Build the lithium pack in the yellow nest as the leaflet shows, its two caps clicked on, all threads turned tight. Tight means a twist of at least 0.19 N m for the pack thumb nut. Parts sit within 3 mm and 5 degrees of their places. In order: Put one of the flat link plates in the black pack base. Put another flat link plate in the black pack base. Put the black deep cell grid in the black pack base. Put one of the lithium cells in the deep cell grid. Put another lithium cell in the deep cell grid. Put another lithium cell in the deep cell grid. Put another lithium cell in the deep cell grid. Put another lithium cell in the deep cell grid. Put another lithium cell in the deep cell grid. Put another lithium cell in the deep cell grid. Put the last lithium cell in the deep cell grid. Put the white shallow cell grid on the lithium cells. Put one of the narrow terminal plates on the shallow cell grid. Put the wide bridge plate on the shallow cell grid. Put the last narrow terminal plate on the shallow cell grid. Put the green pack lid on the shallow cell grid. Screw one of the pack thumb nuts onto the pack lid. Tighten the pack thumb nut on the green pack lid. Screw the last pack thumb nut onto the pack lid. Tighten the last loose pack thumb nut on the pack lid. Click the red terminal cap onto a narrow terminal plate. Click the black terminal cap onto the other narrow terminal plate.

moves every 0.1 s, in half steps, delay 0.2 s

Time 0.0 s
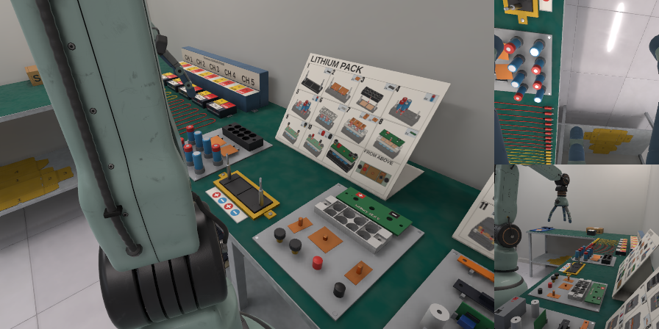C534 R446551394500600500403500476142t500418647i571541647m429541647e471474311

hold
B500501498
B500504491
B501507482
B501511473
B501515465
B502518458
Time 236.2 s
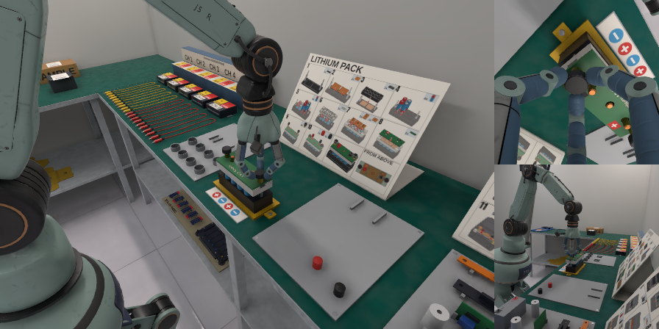C534 R502593381501600500417500555021t500482647i515509648m484509647e436482351

Rt500512494i485491491m514492492
Rt500522487i472484480m527485481
Rt500524486i471483478m528484479
R500498500500526500500t500521488i474484481m525485482
R500498500500568500500
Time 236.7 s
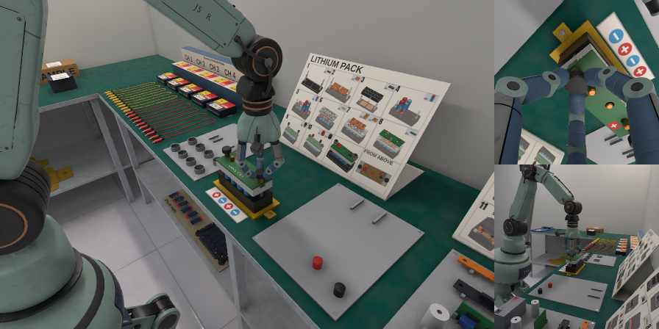C534 R502594381500600500417501556017t500484646i514509646m486509646e436482351

R500498500500598500500m524485483
R500498500500610500500t500522487i472484479m526484481
R500498500501610498500t500524485i469482476m529483478
R500498500501610498500t500527483i467481472m532481474
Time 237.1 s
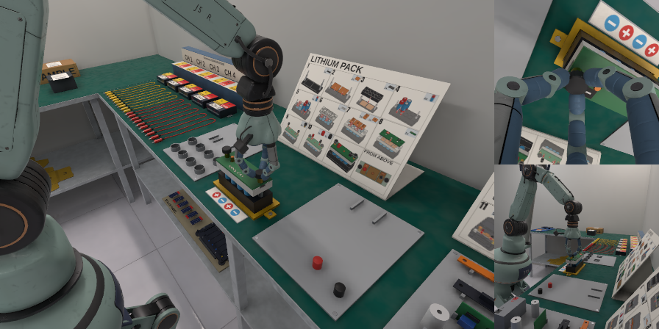C534 R502594381500600500457500590017t500484646i514508646m486509646e437482351

R500498500500608500500t500528482i465480470m533480472
R500498500500612500500
R500498500500612500500
R500498500500610500500
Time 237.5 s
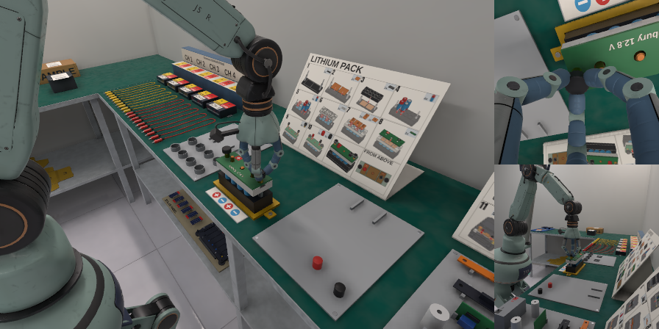C534 R502594381500600500547500588016t500484646i514509646m486509646e436482351

R502498501500608500500
R500498500501610498500
R500498500501612498500
R500498500500612500500
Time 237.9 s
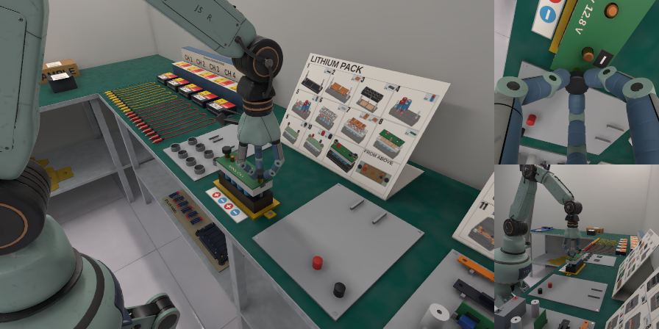C534 R502594381500600500593500537016t500484646i514509646m486508646e436482351

R500498500500608500500
R500498500500608500500
R500498500500586500500t500523487i471483478m528483479
R500498500500542500500t500520489i474485482m524485483
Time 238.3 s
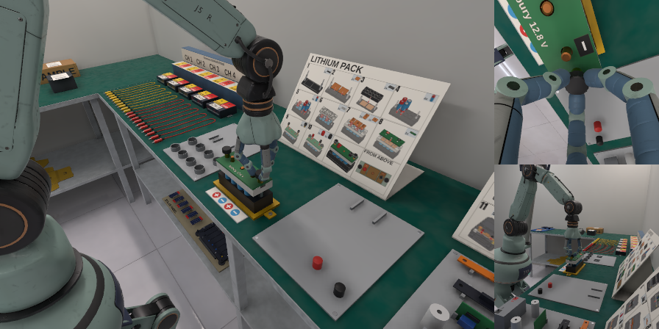C534 R502594381500600500590500456016t500484646i514509646m486509646e437482351

hold
Rt500523487i470484478m527483480
Rt500525484i467482474m530481476
Rt500528482i465480470m533479472
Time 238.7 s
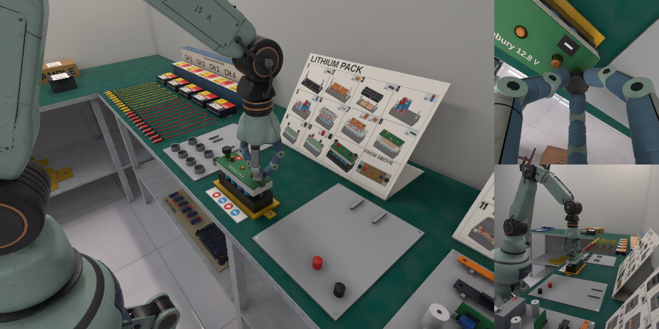C534 R502594381500600500574500432017t500484646i514508646m486509646e437482351

hold
Ri465481470m532479472
R500496500
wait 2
R500496500500522500500
R500496500500544500500
R500496500500554500500
R500496500498554499500
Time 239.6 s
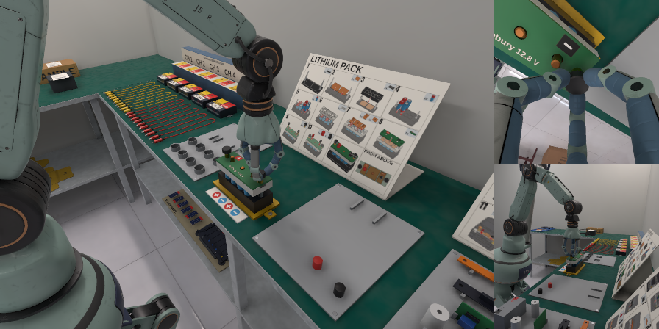C534 R502594381500600500566500425016t500484646i514508646m486509646e437482351

R500496500498552499500
R500496500500552500500
R500496500501554498500i464483470m531478472
R500496500501552498500
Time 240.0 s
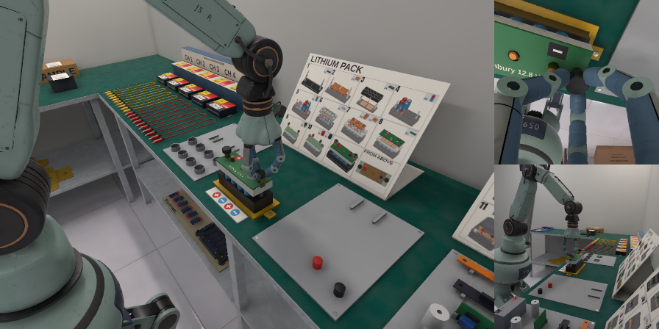C534 R502594381500600500532499405016t500484646i515507646m487510646e437482351

R500496500500544500500i463484470m529477473
R501496498500536500500
R501496498500530500500
R500496500500530500500i461485470m528475473
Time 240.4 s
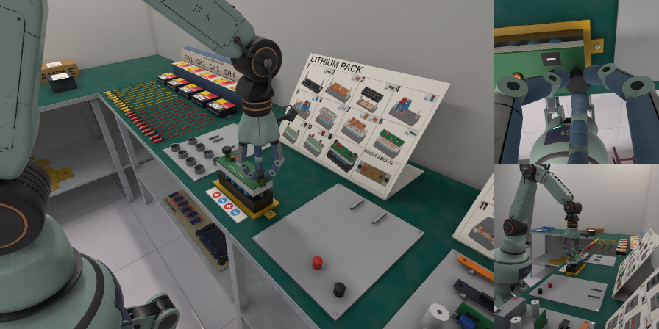C534 R502594381501600500495500400017t500484646i516506646m488511645e436482351

R501496498500532500500
R501496498500532500500
R500496500500532500500t501528482i461487470m527474473
R501496498500532500500
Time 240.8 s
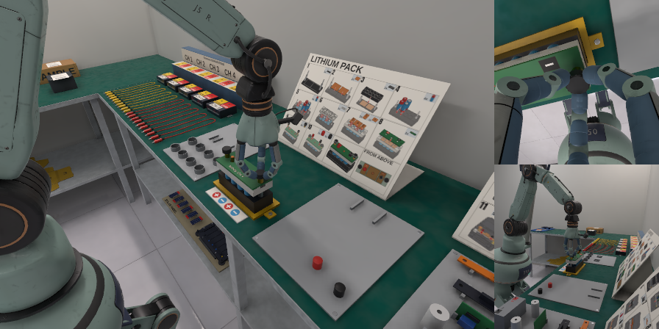C534 R502594381501600500476500403017t500484646i516506646m489511645e436482351

R501496498500530500500
R501496498500532500500
R501496498500532500500t501528482i460488469m527473473
R501496498500532500500
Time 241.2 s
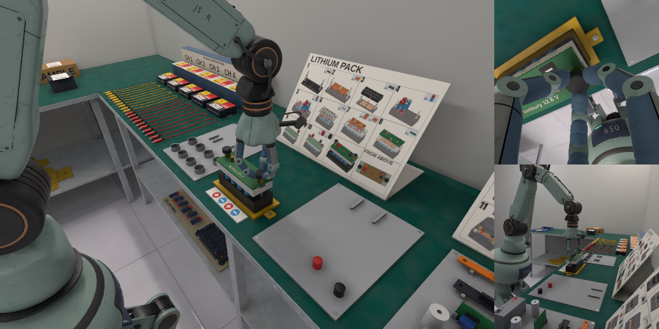C534 R502594381501600500455500411017t500484646i516506646m489511645e436482351

R500496500500532500500t501528482i459489469m526471473
R500496500500528500500t501527482i460490470m527470472
R500496500500518500500t501527483m526469472
Rt501527483i459492470m525467472
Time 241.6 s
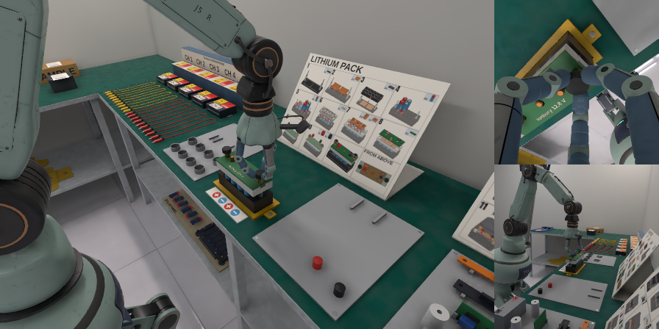C534 R502594381501600500435501424016t500485646i516504646m489513646e436482351

Rt501527483i459493470m525466471
Rt501527483i459494470m524466471
Rt502527483i458494470
Rt502527483i458495470m524465471
Rt501515492i476493486m518481486
